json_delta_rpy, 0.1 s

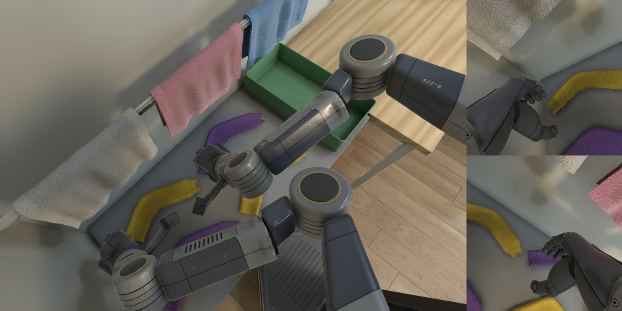R 516 57 139, -1 0 -100, 100 -7 -1, 59, tips 15 10 125, 21 84 125, 4 84 125, -12 84 122, -28 87 109. L 517 305 149, 0 0 -100, -97 -25 0, 59, tips 15 -10 125, 21 -84 125, 4 -84 125, -12 -85 121, -28 -87 109. Camera 315 171 775, 28 -28 -92, -74 -67 -3

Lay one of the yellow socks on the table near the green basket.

{"right": {"position": {"x": 8.6, "y": 9.0, "z": -8.6}, "rotation": {"roll": 0.0, "pitch": 0.1, "yaw": -0.8}, "grip": 0.55, "thumb": {"thumb_x": 0.0, "thumb_y": 4.6, "thumb_z": 0.0}, "middle": {"middle_x": 0.0, "middle_y": 1.1, "middle_z": 0.0}}, "left": {"position": {"x": 8.2, "y": 2.8, "z": -10.3}, "grip": 0.55, "thumb": {"thumb_x": -0.1, "thumb_y": -4.6, "thumb_z": 0.0}}}
